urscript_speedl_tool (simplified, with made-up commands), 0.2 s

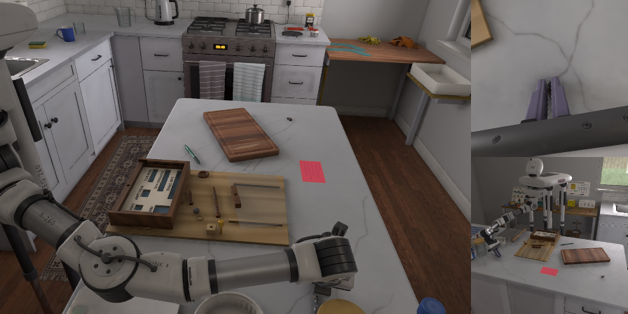R 207 637 493, 13 86 49, 97 -1 -24, 7. Base. Camera 1570, 2 54 84, 100 -3 0

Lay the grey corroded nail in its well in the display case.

speedl(in_tool([0.000, 0.000, 0.000, 0.00, 0.00, 0.00]), a=5)
rq_move(255)
set_base([0.000, 0.000, 0.00])
